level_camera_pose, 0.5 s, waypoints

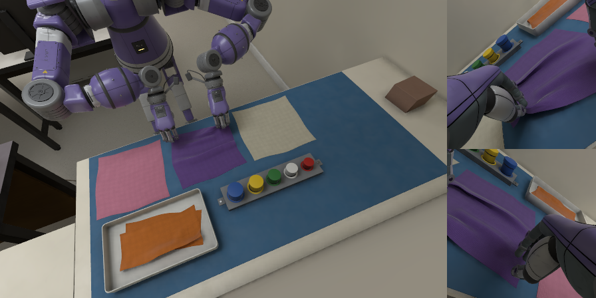R -245 636 481, 0 100 1, 26 1 -97, 17, tips 15 31 125, 21 62 126, 4 63 125, -12 61 121. L -75 634 527, 1 100 0, -25 1 97, 0, tips 14 -53 121, 21 -64 125, 4 -65 124, -12 -62 122. Base. Camera 674, -7 84 53, 100 9 0
R439659370500600501526501403017t500500500i500500500m500500500r500500500 L481659382501600500475501597000t500500500i500500500m500500500r500500500 B500500500

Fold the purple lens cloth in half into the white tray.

R440660366500600500526500403070t500474500i500528500m500526500r500529500 Lt503492496i500508498m500501500
